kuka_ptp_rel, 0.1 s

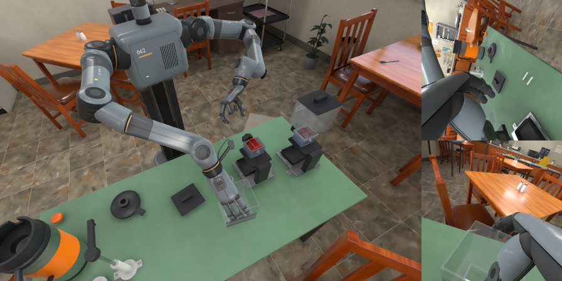R joints 83 39 -99 75 53 -40 103, 753 -50 188, 9 33 -94, 96 -29 -1, 96, tips 17 -12 121, 29 107 122, 6 106 124, -18 109 120. L joints 6 78 -19 121 -81 43 96, 458 167 223, 54 -6 -84, 11 99 0, 71, tips 17 -3 124, 28 -90 125, 6 -90 124, -13 -40 66. Torso joints 692. Base. Camera 974 -253 840, -57 32 -76, 55 83 -7

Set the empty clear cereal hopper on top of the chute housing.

R: PTP_REL {A1 2.61, A2 0.90, A3 -0.29, A4 2.44, A5 1.69, A6 -1.68, A7 0.53}
R: GRIP(87.0)
L: PTP_REL {A1 0.06, A2 0.00, A3 -0.01, A4 -0.07, A5 0.09, A6 0.05, A7 -0.05}
L: GRIP(71.2)
